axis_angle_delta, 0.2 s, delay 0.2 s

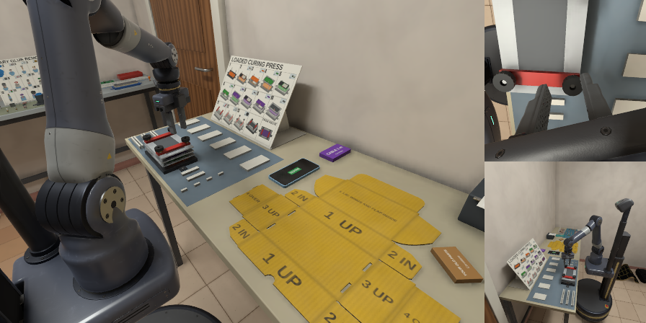R 371 298 121, 0 0 -100, 94 35 0, 37. Base. Camera 94 -477 445, 48 71 -51, 80 -59 -7

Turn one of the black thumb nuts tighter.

position: 1.1 -1.4 -2.2; rotation: 0.00 0.00 1.00 50.8
base: 0.0 0.0 0.0
